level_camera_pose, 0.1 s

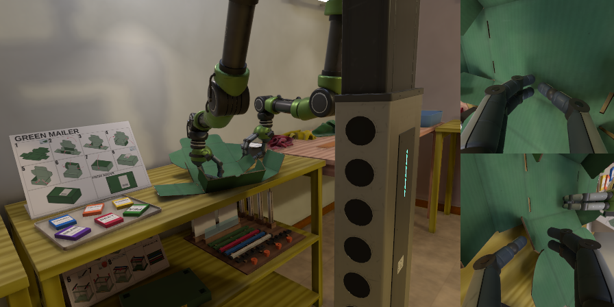R 69 295 1311, -58 76 -28, -69 -65 -33, 33, tips 0 -25 146, 12 24 147, -12 24 147. L -80 351 1197, 47 86 18, -80 51 -32, 4, tips 0 9 144, 12 -12 147, -12 -12 147. Base. Camera 373, -1 21 98, 100 7 0
R517574578442576472431435467033t500500500i500500500m500500500 L480588549547586518420551468004t500500500i500500500m500500500 B500500500

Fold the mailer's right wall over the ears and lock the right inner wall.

R512571574442576472431435468026t500505500i500495500m500495500 L480590549548586518420551468028t500525506i500500501m500500501
